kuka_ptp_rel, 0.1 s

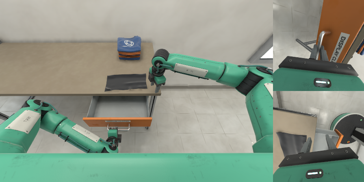R joints 76 33 -85 102 -102 89 -42, 565 -112 886, 0 1 -100, -94 -34 0, 51. L joints 54 31 -127 124 -13 -95 31, 370 131 692, 75 1 -67, 67 1 75, 12. Torso joints 624. Base. Head 0 52. Camera 131 0 1408, 61 0 -79, 0 -100 0

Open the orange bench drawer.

L: PTP_REL {A1 -0.24, A2 -0.03, A3 -0.08, A4 0.14, A5 -0.24, A6 -0.30, A7 0.01}
L: GRIP(0.2)
